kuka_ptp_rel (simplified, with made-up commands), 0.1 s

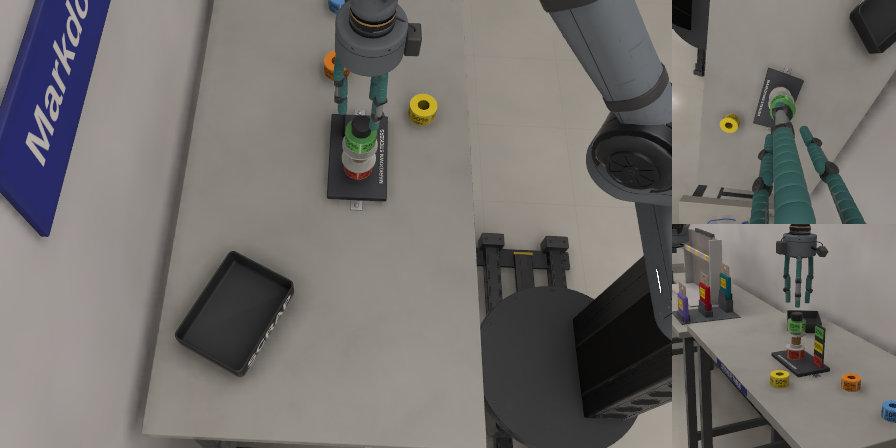R joints 6 24 36 100 -13 51 165, 550 -211 1022, 0 0 -100, 47 88 0, 53. Torso joints 874. Camera 580 433 1902, 1 -44 -90, -100 -5 2

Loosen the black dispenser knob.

PTP_REL {A1 -0.08, A2 0.08, A3 1.16, A4 0.17, A5 0.46, A6 -1.58, A7 -0.47}
